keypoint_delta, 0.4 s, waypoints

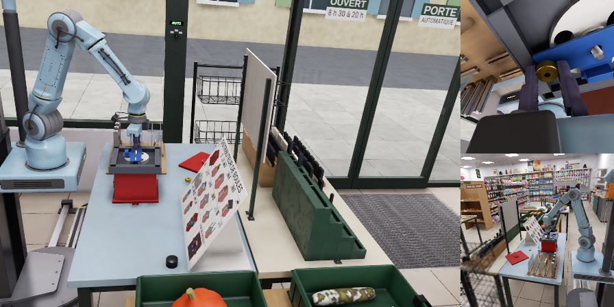R -301 642 1428, 1 100 0, -3 0 -100, 22. Base. Camera 1625, 4 42 91, 100 -9 0

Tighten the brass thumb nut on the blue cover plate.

R509501497515500469485500529 B500500500
